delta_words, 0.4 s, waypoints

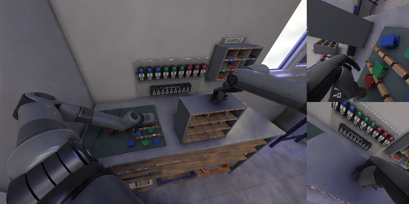R 357 364 448, -2 99 -16, -6 16 99, 0, tips 37 67 98, 25 46 64, 6 40 65, -13 37 59. L -24 573 508, -2 81 59, -97 11 -20, 34, tips 17 -12 124, 27 -81 125, 6 -44 75, -13 -40 67. Base. Head 37 38. Camera 644, 0 61 79, 100 0 0

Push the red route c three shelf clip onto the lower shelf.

R right 1 down 25 near 2 tipnear 3 tipright 1t499487513i500500501m500500500r500500501 L right 2 down 15 away 6 tipaway 0t500500500i500500500m500501499r500501500 B500500500
